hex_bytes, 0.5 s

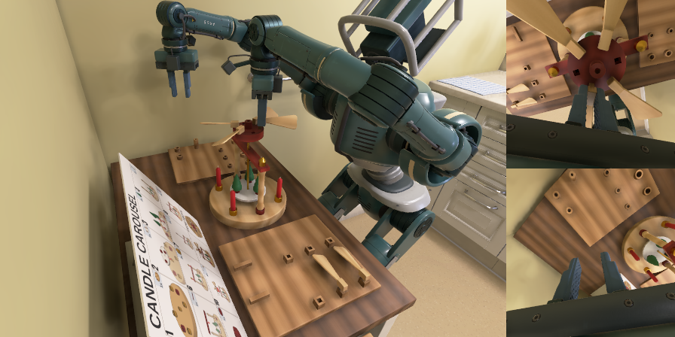R -210 295 848, 0 100 0, 100 0 -9, 30. L 29 306 688, 0 100 0, 9 0 100, 11. Base. Camera 1388, 1 55 83, 100 -2 0

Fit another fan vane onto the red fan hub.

800800800800800800BA67FB809880800800800EFD800800800
